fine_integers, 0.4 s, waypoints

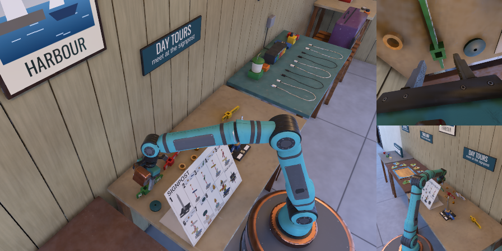R 707 485 62, 1 29 -96, -100 7 1, 60. Base. Camera 93 990 1203, 42 -58 -70, -79 -61 2
70676,48466,6231,-19827,21389,3002,6002,0,0,0

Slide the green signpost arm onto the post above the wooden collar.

70713,48746,4831,-19791,21370,3034,6002,1,0,1
